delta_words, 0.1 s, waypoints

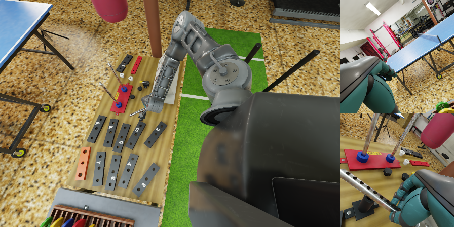R -152 774 358, -4 100 -2, -51 0 86, 11, tips 15 35 124, 23 62 125, 6 61 125, -10 43 56. L -367 385 -367, -39 92 4, 92 39 -8, 96, tips 15 12 123, 21 -106 124, 4 -106 125, -13 -107 122. Base. Head -85 68. Camera 890, 0 93 38, 100 0 0

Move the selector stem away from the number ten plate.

R left 1 away 8 cw 14 tipright 1 close 11t502524490i498487495m500488494r500500500 L down 1 tipaway 0 B500500500 E502500
